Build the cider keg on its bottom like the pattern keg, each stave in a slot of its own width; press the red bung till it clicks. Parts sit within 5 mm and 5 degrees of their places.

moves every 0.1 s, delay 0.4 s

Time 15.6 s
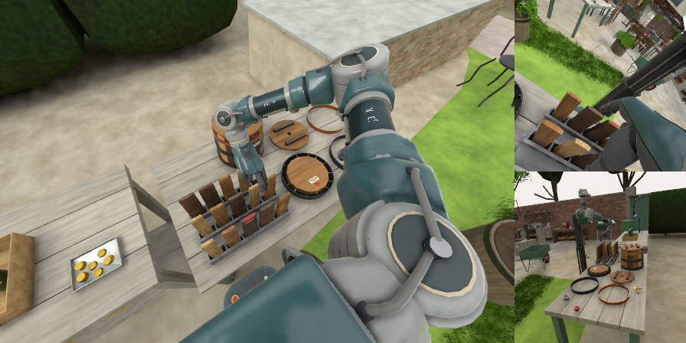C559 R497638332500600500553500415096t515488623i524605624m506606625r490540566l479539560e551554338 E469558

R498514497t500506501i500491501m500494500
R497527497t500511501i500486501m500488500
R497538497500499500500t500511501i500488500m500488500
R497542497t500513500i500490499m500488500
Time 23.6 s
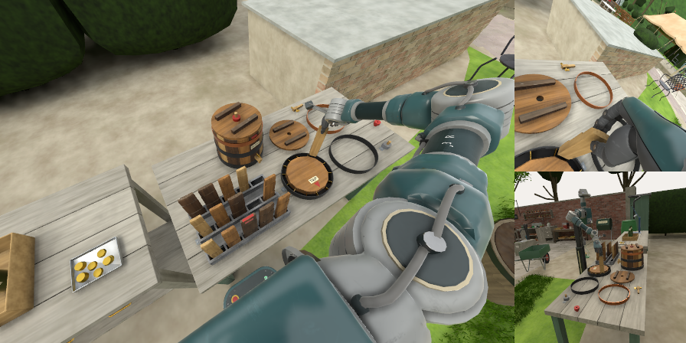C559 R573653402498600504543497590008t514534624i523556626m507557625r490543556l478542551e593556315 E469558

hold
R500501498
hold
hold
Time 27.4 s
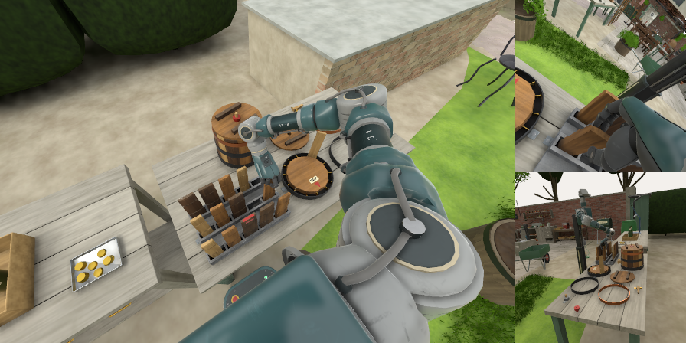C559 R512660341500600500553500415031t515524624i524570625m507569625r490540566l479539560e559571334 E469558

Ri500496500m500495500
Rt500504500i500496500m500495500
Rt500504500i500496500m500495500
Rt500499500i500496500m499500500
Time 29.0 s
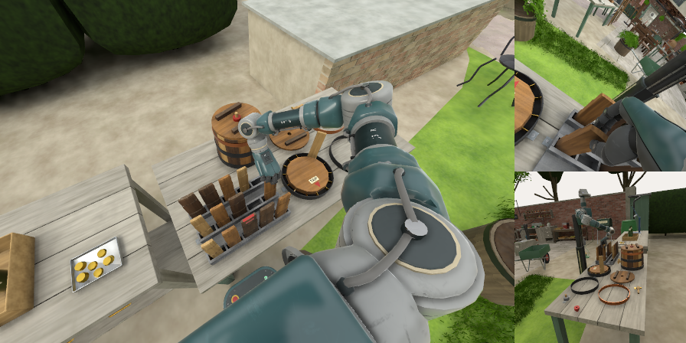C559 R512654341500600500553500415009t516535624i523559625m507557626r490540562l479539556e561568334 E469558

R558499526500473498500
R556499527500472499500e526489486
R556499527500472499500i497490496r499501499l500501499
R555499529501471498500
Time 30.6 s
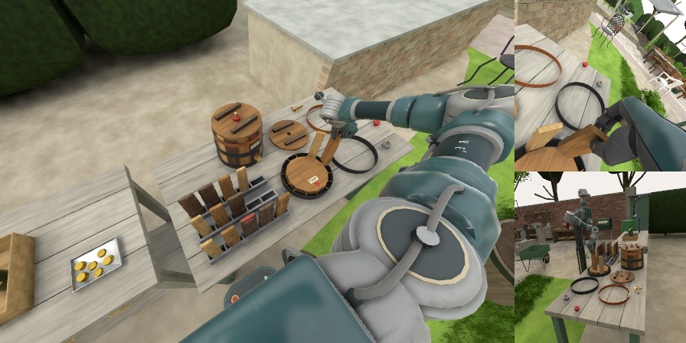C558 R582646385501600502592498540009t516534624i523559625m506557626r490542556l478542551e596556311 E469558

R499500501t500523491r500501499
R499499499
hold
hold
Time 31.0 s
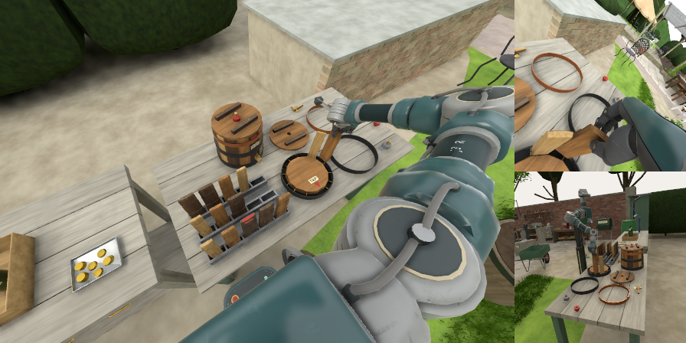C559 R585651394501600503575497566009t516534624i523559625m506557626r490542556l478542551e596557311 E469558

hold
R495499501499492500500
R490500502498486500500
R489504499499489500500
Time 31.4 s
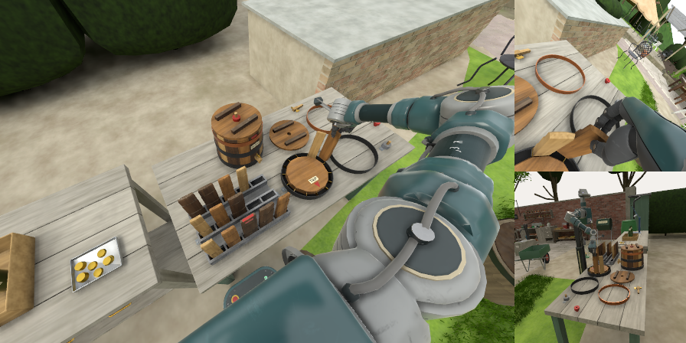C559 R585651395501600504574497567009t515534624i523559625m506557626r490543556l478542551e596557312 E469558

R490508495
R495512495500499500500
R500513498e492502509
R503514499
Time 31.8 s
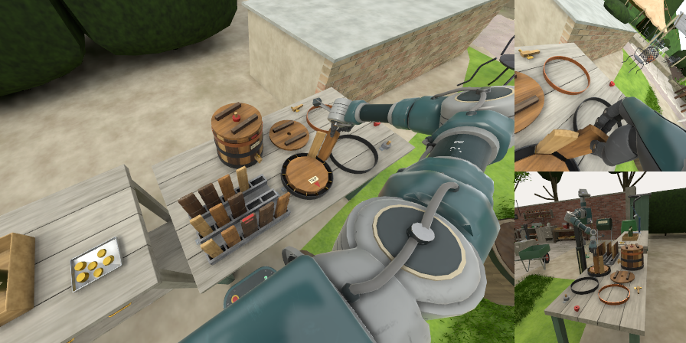C559 R583651395501600502567498574009t515534624i523559625m506557626r490543556l478542551e596557312 E469558

R501512499
R501507498m499486493
hold
hold
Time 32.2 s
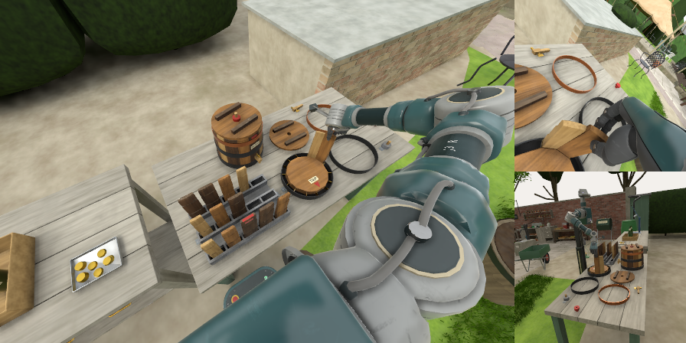C559 R581656394501600502564498577009t515534624i523559625m506557626r490543556l478542551e594558313 E469558

hold
Rt500517494i499492497m501489495
Rt500506498i500497499m501496498
R499498498t500499500i500501500m500501500
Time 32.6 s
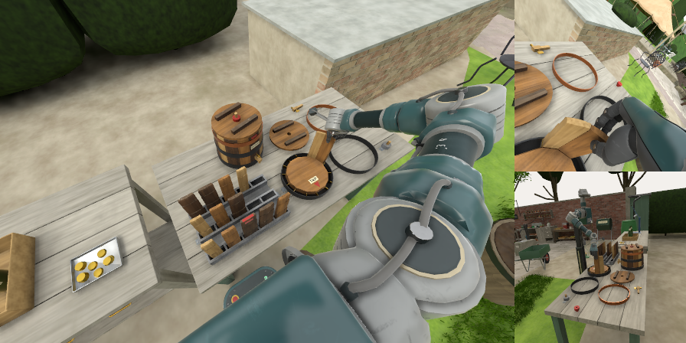C559 R582660395500600502564498577009t515534624i523559625m505557626r490543556l478542551e593559315 E469558

R499497498t500499500i500502500
R500496499t500499500i500502500m499502500
R500493499t500498500i500502500m499502500
R498480497500501500500t500495500i500505500m499507500r500499501l500499501
R493468492500505500500t500492500i500509500m501511499r500499502
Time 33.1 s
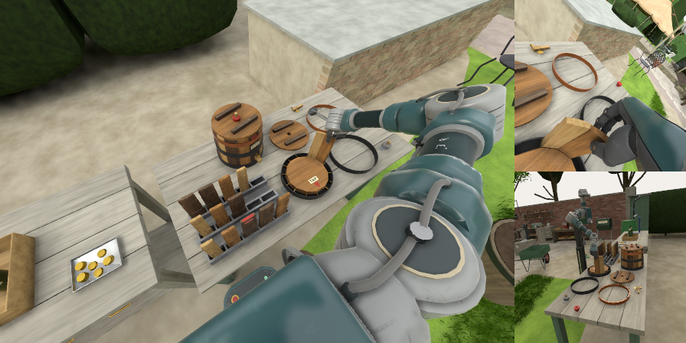C559 R582660395500600502564498577011t515533624i523559625m506558626r490543556l478542551e593559315 E469558

R478472478500517500500m501509499r500499505l501498505
R461485464500530500500i501504500m502505499r500499504l501499504
R449495456500535500500m501501500r500499506l501498504
R446499453499536500500r500499505l500500504e476503524
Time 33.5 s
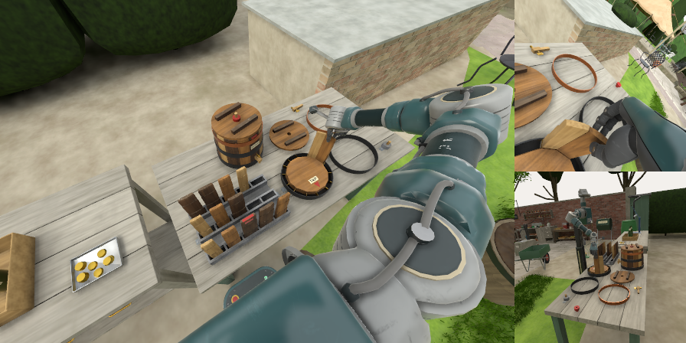C559 R581656395500600502564498577017t515530624i523562625m504561626r490543556l478541551e594558313 E469558

R447501452499534500500r500499505l500500504
R447500453499533500500r500500502
R446501453499532500500r500500501
R445501454499530500500
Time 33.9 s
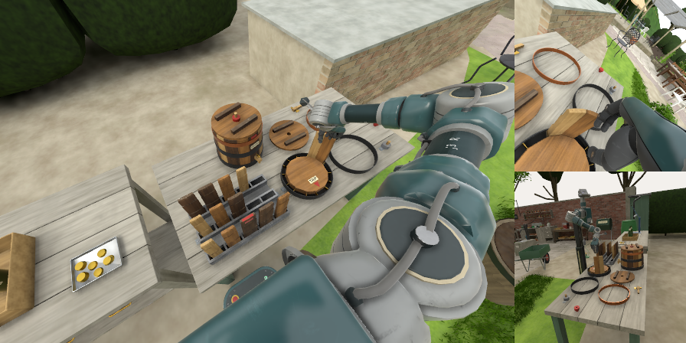C558 R568648383501600502587498550031t514524624i524570625m506570625r490541561l479539556e593557315 E469558

R444501456499529501500r500500501
R443501457500529501500e465510518
R442501458500528501500
R441501459499527500500
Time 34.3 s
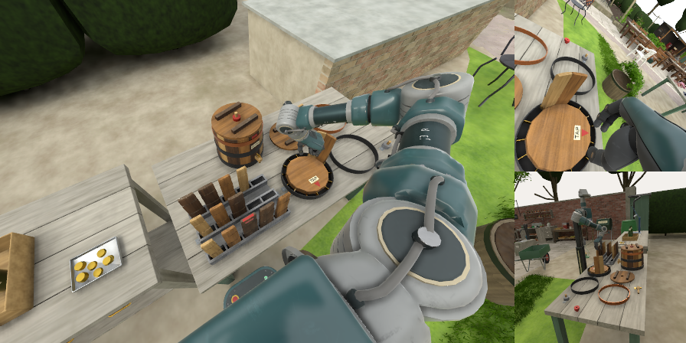C559 R547647364501600501600499505031t514524624i524570625m506570625r490540565l478539559e581559325 E469558

R440501461499526501500
R439501462500526501500
R438501464500526501500
R438502465500525501500e459512506
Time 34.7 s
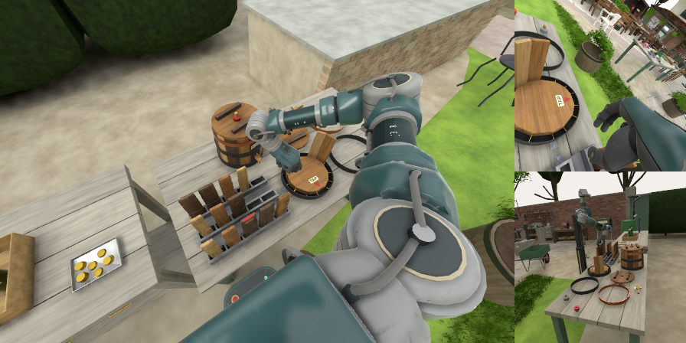C559 R524648346501600501594500465031t514524624i524570625m506570625r490540566l478539559e567564332 E469558

R440507468499524501500
R447514473500521501500
R466526482500513501500
R486532491
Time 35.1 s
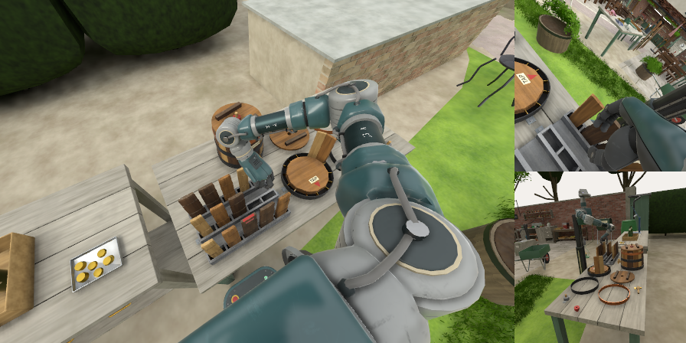C559 R500648331501600501575500434031t514524624i524570625m506570625r490540566l478539559e551570336 E469558

R498523497500502501500
hold
hold
R499500498
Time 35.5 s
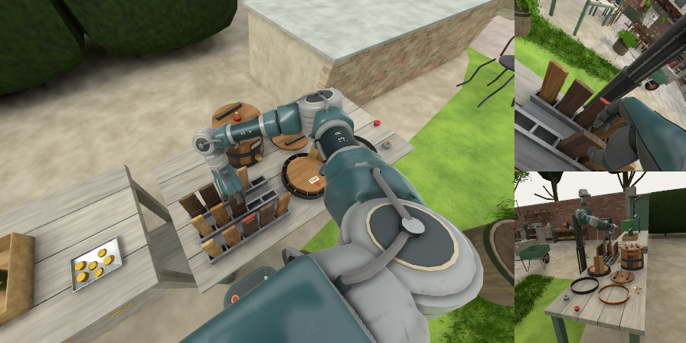C558 R480653321501600500554500416031t514524624i524570625m506570625r490540566l478539559e537577337 E469558

hold
hold
R500500499
R500501499
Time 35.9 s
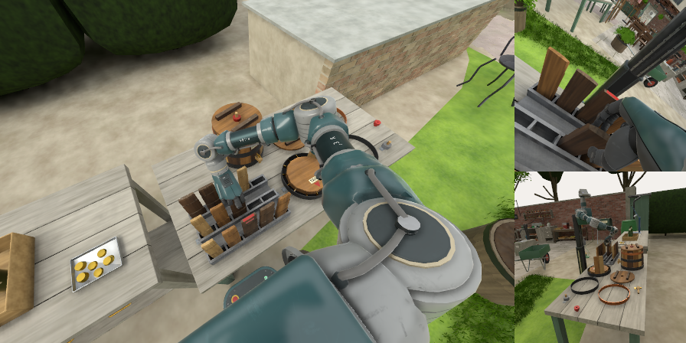C559 R479659321500600500553500415031t514524624i524570625m506570625r490540566l478539560e536580336 E469558

hold
hold
hold
Rt501505500i500495500m500495500
hold
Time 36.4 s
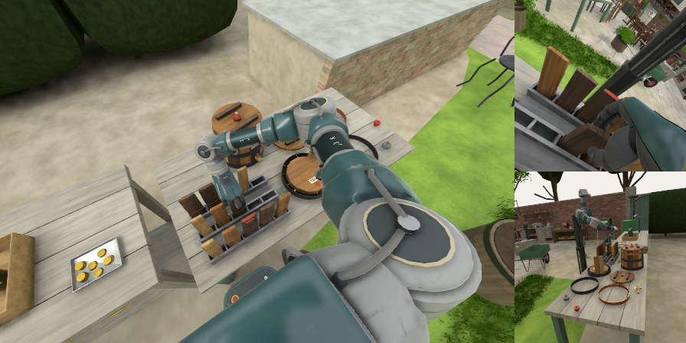C559 R479660321500600500553500415031t514524624i524570625m506570625r490540566l478539560e536580336 E469558

Rt500505500i500495500m500495500
Rt500504500i500495500m500495500
Rt500504500i500495500m500495500
Rt500504500i500495500m500495500
Rt500504500i500495500m500495500
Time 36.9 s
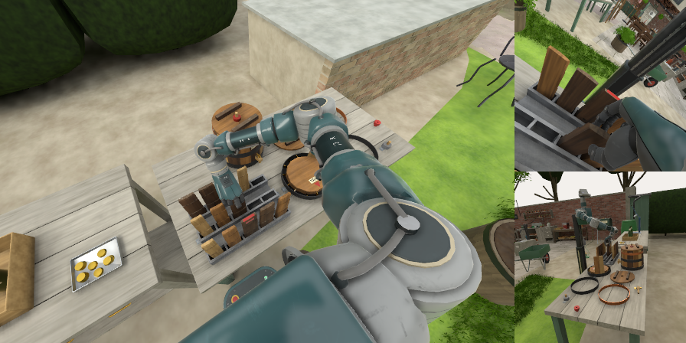C559 R479660321500600500553500415024t515527624i524566625m506567625r490540566l478539560e536580336 E469558

Rt500502500i500494500m500495500
Rt500504499i499498499m500498499
Rt501514495i498495497m500495497r500500498l501500498
Rt502524491i498492496m500492495r500500497
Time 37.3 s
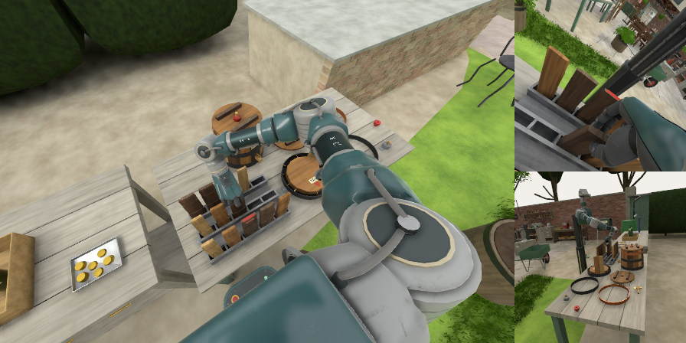C559 R479660321500600500553500415014t515532625i524560626m506560625r490540566l478539560e536580336 E469558

Rt503525491i498489496m499490495l501500497
R499491499i498488496m499489495r500500497
R499476499r500500497l500500498
R499466499t502522491l500500498
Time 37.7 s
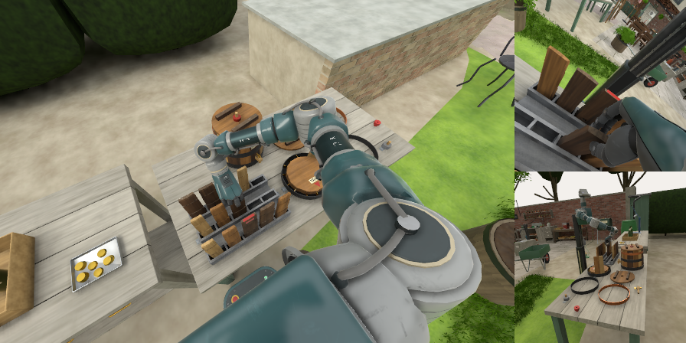C559 R479660321500600500553500415012t515532625i524559625m506559625r490540566l479539559e536580336 E469558

R500464498r500500497l500500498
R506470501500498500500
R518477505500495499500r500500497l500501498
R533486511500491499500
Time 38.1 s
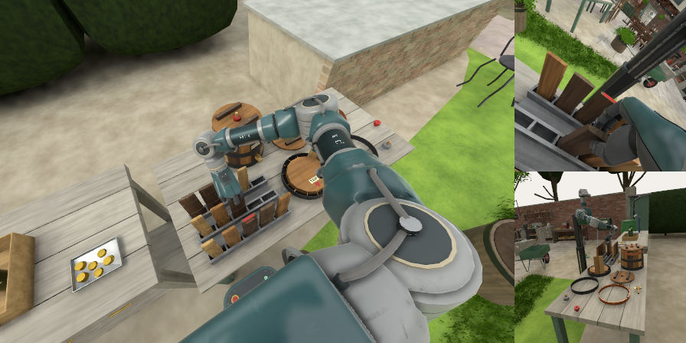C559 R479654321500600500553500415010t515534624i524559625m506559625r490540562l479539556e537578336 E469558

R548494517500487499500
R557498521499485499500i498487495r499501498l500501498
R560499522499484499500
R558499523500484499500
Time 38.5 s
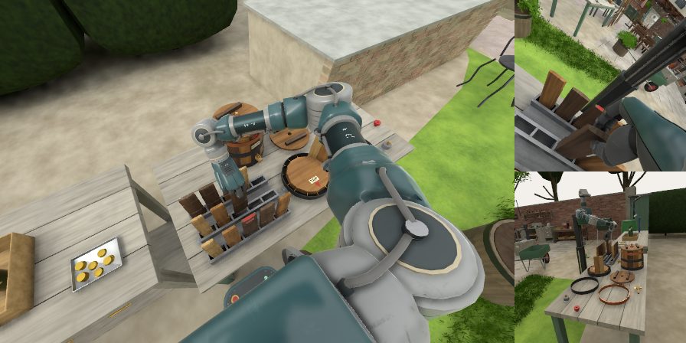C559 R482643322500600500556500417010t515534624i524559626m506559625r491540559l479540554e542572338 E469558

R558499523500484499500r500502499l500501499
R557499522500484499500e538485486
R555499522501484499500
R554499523501484499500
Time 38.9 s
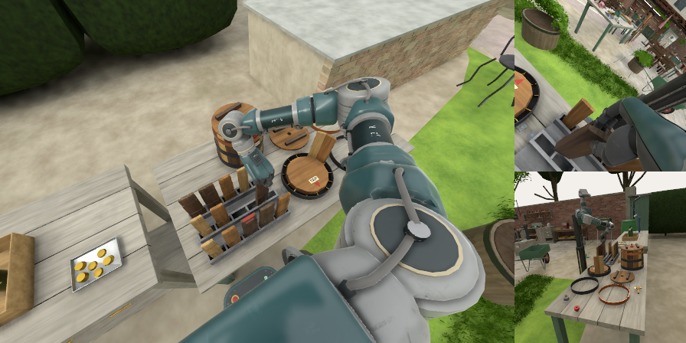C559 R507642332500600499573499432010t515534624i524559625m506559625r490541557l478541551e557567335 E469558

R556499524500484499500
R558498525500484499500
R558498525501483499500
R557499526501482499500
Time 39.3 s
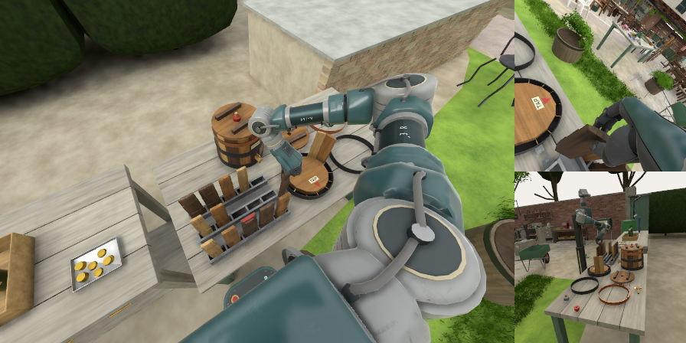C559 R528642341501600500586499448010t515534624i524559625m506559625r490543556l478542551e573562329 E469558

R556499527501482499500
R555499529501482499500
R554500530501481499500
R549504530501480499500
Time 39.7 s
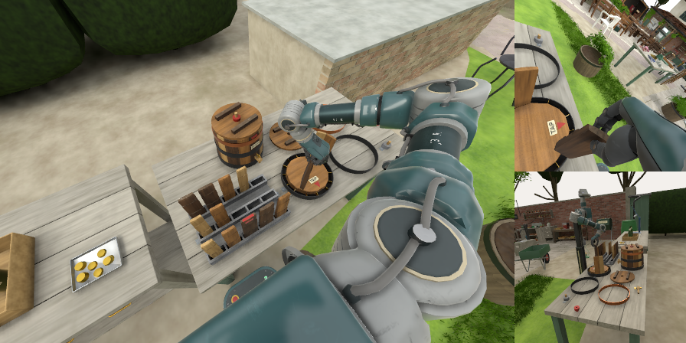C559 R551642352501600500595499470010t515534624i524559625m506559625r490543556l478542551e587559320 E469558

R540511529501481499500
R530514527501482499500
R522514525501484500500
R515511521501487500500
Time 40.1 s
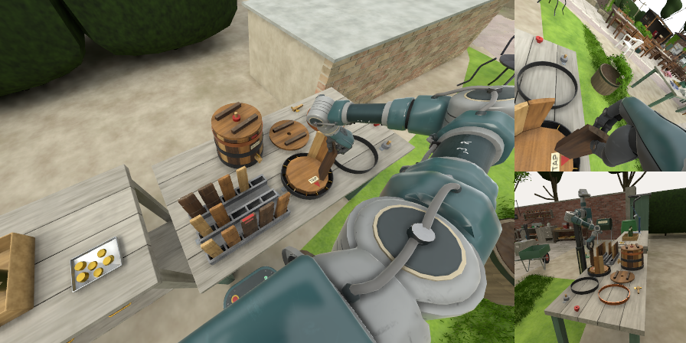C559 R574642365502600500600498496010t515534624i524559625m506559625r490543556l478542551e597556311 E469558

R509508516501490500500
R505504509501493500500
R502501504
R500499500
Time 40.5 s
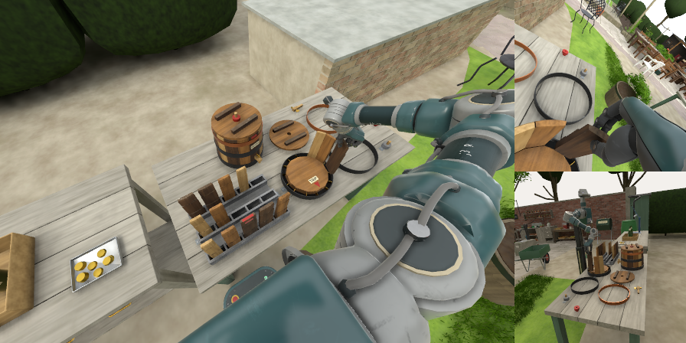C559 R589649377502600501597498523010t515534624i524559625m506559625r490543556l478542551e599556309 E469558

hold
hold
hold
hold
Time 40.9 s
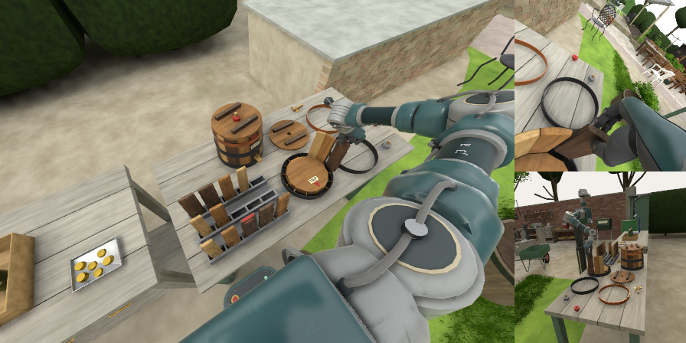C559 R592651381502600501595498531010t515534624i524559625m506559625r490543556l478542551e598557309 E469558

R499498499
hold
hold
hold
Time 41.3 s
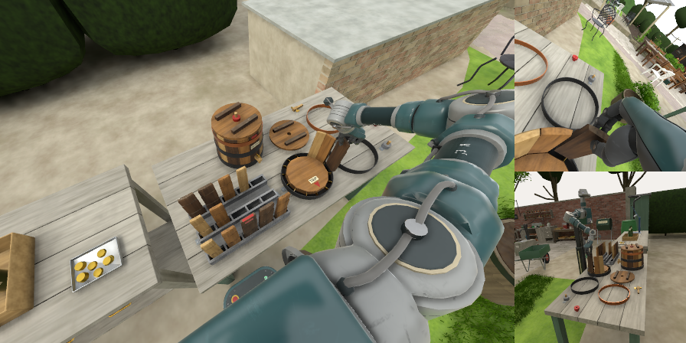C559 R591651381502600502595498531010t515534624i524559625m506559625r490543556l478542551e598557309 E469558

R497499502
R494501506
R490505504
R490508500e491501511
R494511498e492502508
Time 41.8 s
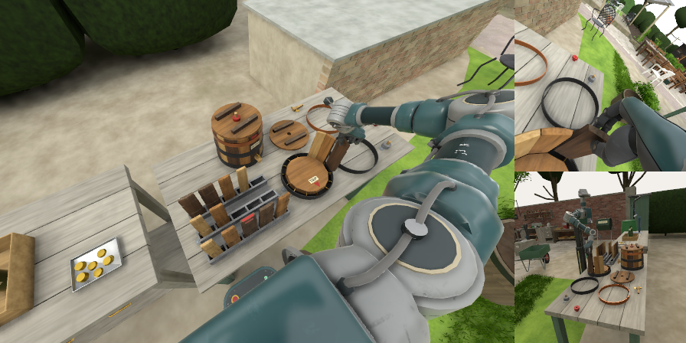C559 R591651381502600502595498531010t515534624i524559625m506559625r490543556l478542551e598557309 E469558

R500512499e493504507
R503515497
R502513498
R500507497
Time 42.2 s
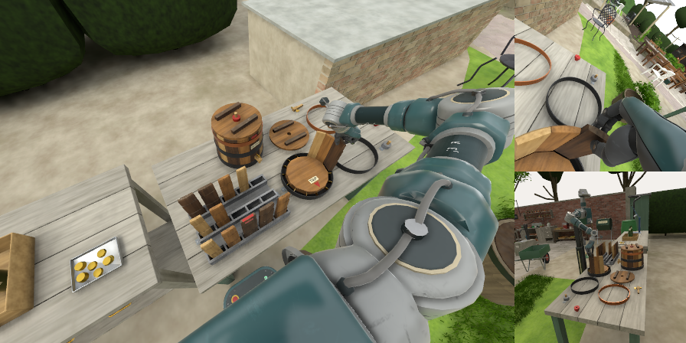C559 R588653383502600502595498531010t515534624i524559625m506559625r490543556l478542551e595558313 E469558

hold
R500499498
R500499499
Rt501516495i498490497m500491496
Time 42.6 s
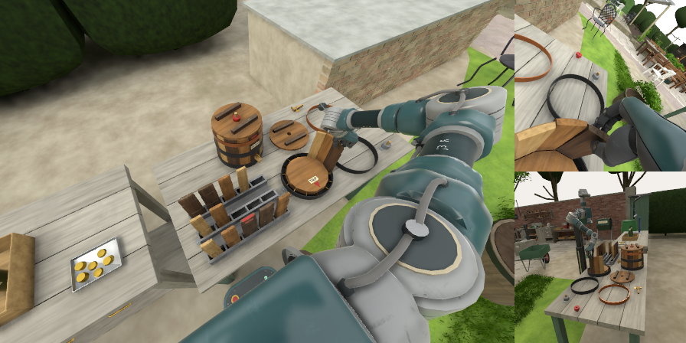C559 R589659383502600502595498531010t515534624i524559625m506559625r490543556l478542551e593560315 E469558

Rt500506499i499497499m500497499
R499498499t500499500i500501500m500501500
Rt500499500i500502500
R500497498t500499500i500502500m500502500
R500496498t500498500i500502500m500502500
R499494498t500495500i500506500m500506500r500499502l500499501
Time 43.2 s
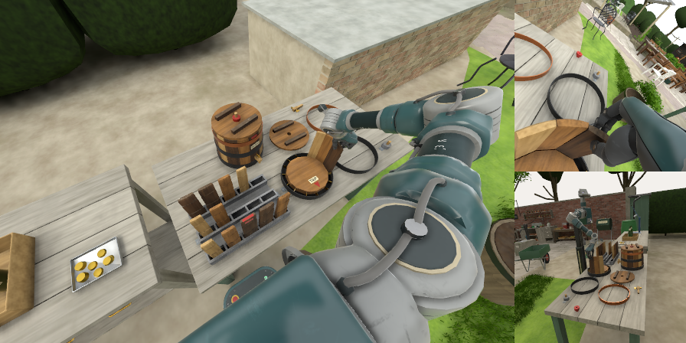C559 R589660383502600502595498531011t515534624i524559626m506559625r490543556l478542551e593560315 E469558

R498482497500501500500t500492500i500508500m500508500r500497503
R496470494500503500500i500507500r500498506l501498505
R485472478500512500500r500499504l501499503
R472483462500522500500r500500503l501499506
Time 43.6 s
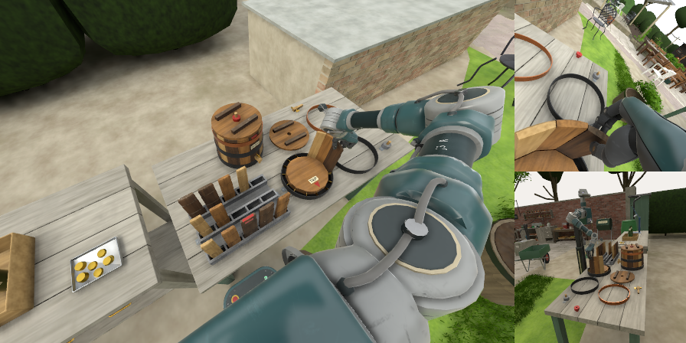C559 R589659383502600502595498531015t515532624i524561626m506562626r490543556l478542551e593560315 E469558

R462492453500528500500r500500502
R458497450499529501500r500500502l500499504
R456500450499529501500r500500502l500500502
R456501450499529501500r500500502l500500501
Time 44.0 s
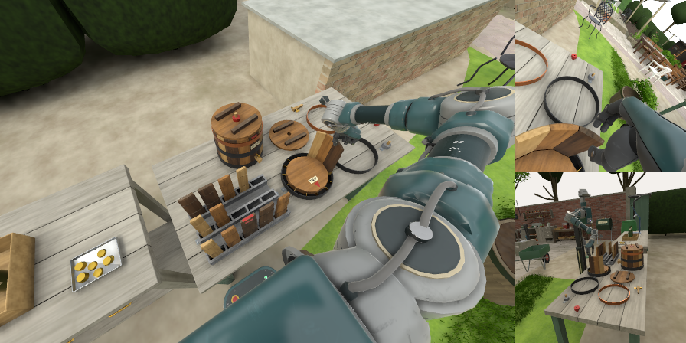C559 R586650380502600502597498524030t515524624i524569626m506569626r490540561l478540554e596557311 E469558

R454501452500528500500r500500502e486503514
R453501453500527500500r500500502
R450500455499527501500
R449500456499527501500
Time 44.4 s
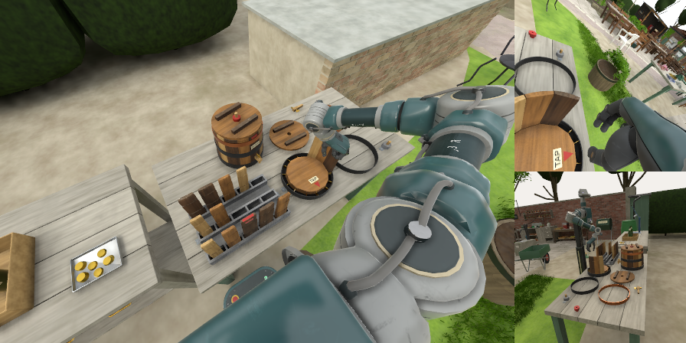C559 R573648363502600501599499490031t514524624i524570626m506570626r490540563l479539559e594558314 E469558

R448500458500526501500
R448502460500525501500e481507514
R451509463499523501500
R458517470499520501500
